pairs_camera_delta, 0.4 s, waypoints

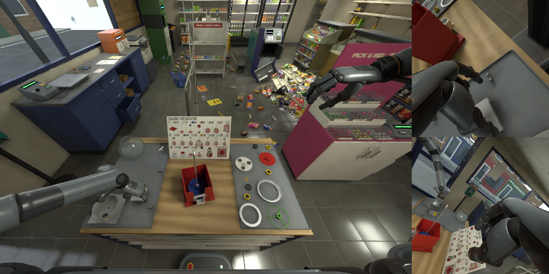R 360 -113 440, -39 58 72, -90 -40 -16, 33, tips 17 22 124, 26 71 125, 6 71 125, -13 40 67. L -360 315 710, -30 67 68, -95 -20 -22, 57, tips 17 4 123, 28 -96 125, 6 -44 75, -13 -40 67. Base. Head 0 46. Camera 811, 0 -70 -72

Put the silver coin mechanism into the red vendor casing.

R: position x=+0 y=+0 z=+0 thumb thumb_x=+0 thumb_y=-1 thumb_z=+0 index index_x=+0 index_y=+0 index_z=+0 middle middle_x=+0 middle_y=+0 middle_z=+0 ring ring_x=+0 ring_y=+0 ring_z=+1 | L: position x=-25 y=-54 z=+50 rotation rx=+6.0 ry=+9.0 rz=-15.6 grip=-1 thumb thumb_x=+0 thumb_y=-1 thumb_z=+1 index index_x=+0 index_y=-1 index_z=+0 middle middle_x=+0 middle_y=+0 middle_z=+0 ring ring_x=+0 ring_y=+0 ring_z=+0 | base forward=+0 left=+0 turn_left=+0.0
